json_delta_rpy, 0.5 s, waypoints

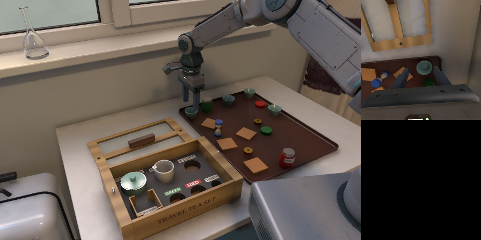R 660 269 74, -1 0 -100, 94 33 -1, 65. Base. Camera -236 413 594, 83 -10 -55, -12 -99 -1

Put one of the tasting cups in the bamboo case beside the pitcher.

{"arm": {"position": {"x": 12.0, "y": -5.0, "z": -13.7}, "rotation": {"roll": 0.0, "pitch": -0.3, "yaw": -0.1}}, "base": {"forward": -0.1, "left": 0.0, "turn_left": 0.0}}
